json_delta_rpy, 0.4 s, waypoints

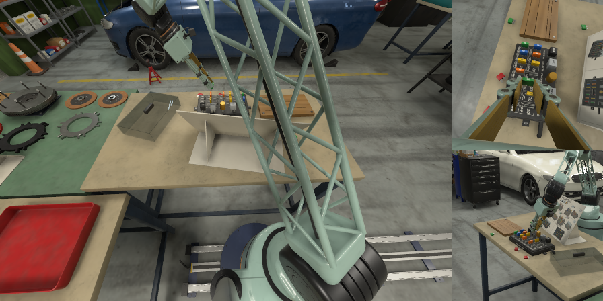R 790 264 156, 1 -53 -85, -100 -3 1, 28. Camera 52 207 583, 58 -3 -82, -4 -100 0

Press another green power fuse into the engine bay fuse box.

{"arm": {"position": {"x": -18.1, "y": 52.4, "z": -40.6}, "rotation": {"roll": -16.1, "pitch": -1.1, "yaw": -1.2}, "grip": 0.11}}
